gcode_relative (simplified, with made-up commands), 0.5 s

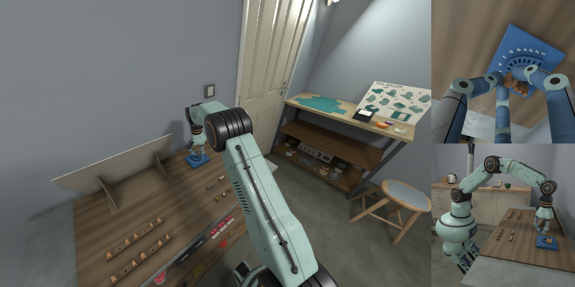R 578 -176 91, -2 -2 -100, 100 -9 -2, 11, tips 0 -8 146, 19 11 146, -9 5 146. Base. Camera 41 154 650, 60 -51 -61, -64 -77 0

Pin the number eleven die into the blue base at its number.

G91 G1 X16.7 Y-21.0 Z-0.2 A0.1 B0.1 C3.0 S9.0
